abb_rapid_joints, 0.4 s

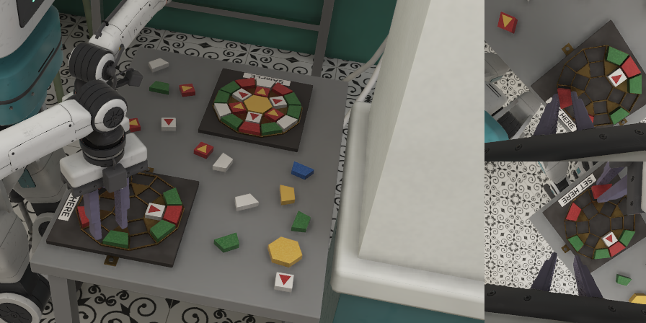R joints 79 73 -79 126 -92 92 -82, 355 -305 949, 0 0 -100, 71 71 0, 37. L joints 92 -15 -102 92 91 -78 -14, 285 -143 898, 0 0 -100, 86 -50 0, 26. Torso joints 390. Base. Camera 655 -1116 1896, -8 73 -68, 98 18 8
T_ROB_R: MoveAbsJ [78.6,73.2,-78.9,126.2,-92.4,91.9,-82.5], vmax, fine, tool0;
T_ROB_R: g_MoveTo 37.1;
T_ROB_L: MoveAbsJ [91.6,-14.6,-101.7,91.6,91.1,-78.1,-14.3], vmax, fine, tool0;
T_ROB_L: g_MoveTo 26.1;
Set_torso [390.4];
Set_base [0.0,0.0,0.0];

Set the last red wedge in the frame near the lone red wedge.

T_ROB_L: MoveAbsJ [90.0,-14.8,-103.3,90.9,89.7,-76.9,-14.4], vmax, fine, tool0;
T_ROB_L: g_MoveTo 17.3;
